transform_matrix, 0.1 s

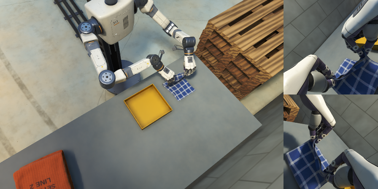R 592 41 912, 20 7 -98, 93 31 22, 0, tips 15 38 125, 26 48 125, 9 51 127, -10 43 56, -22 41 51. L 635 155 925, 17 -13 -98, -79 58 -21, 0, tips 14 -39 125, 19 -52 126, 4 -51 126, -13 -47 121, -28 -49 109. Base. Camera 878 -531 2006, -28 29 -91, 68 73 2
right matrix: -0.320 0.925 0.204 0.592 0.947 0.312 0.069 0.041 0.000 0.215 -0.977 0.912; gripper: 0.000; thumb: 0.015 0.038 0.125; index: 0.026 0.048 0.125; middle: 0.009 0.051 0.127; ring: -0.010 0.043 0.056; little: -0.022 0.041 0.051
left matrix: -0.589 -0.791 0.166 0.635 -0.808 0.575 -0.126 0.155 0.004 -0.208 -0.978 0.925; gripper: 0.000; thumb: 0.014 -0.039 0.125; index: 0.019 -0.052 0.126; middle: 0.004 -0.051 0.126; ring: -0.013 -0.047 0.121; little: -0.028 -0.049 0.109
base: 0.000 0.000 0.000

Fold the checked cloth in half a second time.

right matrix: -0.320 0.930 0.179 0.603 0.947 0.314 0.062 0.040 0.001 0.190 -0.982 0.901; thumb: 0.018 0.062 0.115; index: 0.021 0.038 0.121; middle: 0.005 0.039 0.119; little: -0.021 0.041 0.051
left matrix: -0.589 -0.795 0.145 0.648 -0.808 0.578 -0.114 0.153 0.007 -0.184 -0.983 0.914; thumb: 0.018 -0.063 0.116; index: 0.019 -0.037 0.120; middle: 0.004 -0.045 0.123; ring: -0.013 -0.048 0.121
